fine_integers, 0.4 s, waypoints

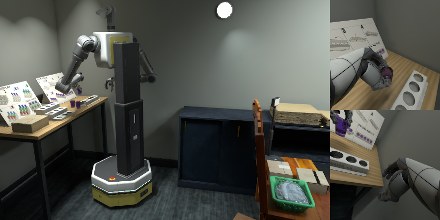R 446 -293 110, 21 0 -98, 98 -1 21, 53, tips 13 16 134, 26 85 135, 7 85 135, -11 44 71. L 578 -24 140, -3 -54 -84, -99 11 -3, 32, tips 15 -27 134, 26 -76 135, 7 -75 135, -12 -47 60. Base. Camera -1585 1520 665, 56 -78 -28, -81 -59 1
44566,-29301,10976,21252,20952,2208,5319,1289,1605,13424,2589,8548,13489,711,8540,13501,-1070,4376,7114,57838,-2424,14022,17789,-20122,5564,3245,1467,-2659,13358,2577,-7593,13503,679,-7457,13454,-1151,-4690,6010,0,0,0

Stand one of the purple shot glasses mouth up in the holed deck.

44559,-29294,10979,21247,20954,2204,5325,1296,1659,13351,2588,8561,13490,709,8540,13497,-1069,4383,7115,54570,-12386,13479,17460,-20336,5548,1741,1670,-5924,12200,2349,-5751,13003,651,-6010,12908,-1104,-4627,6022,2,3,1
